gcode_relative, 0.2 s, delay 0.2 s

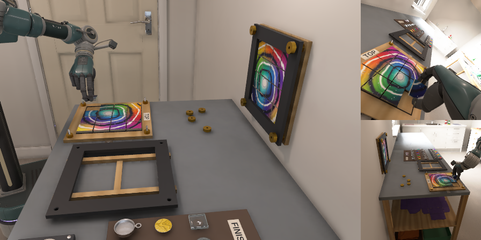R 297 -514 76, -4 -14 -99, -35 -93 14, 43, tips 15 16 124, 23 74 125, 6 75 125, -10 43 56, -22 42 51. Base. Camera 161 -1466 452, 41 79 -46, 89 -46 2

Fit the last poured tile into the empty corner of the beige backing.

G91 G1 X2.2 Y5.5 Z-2.5 A0.0 B0.0 C0.2 S28.6
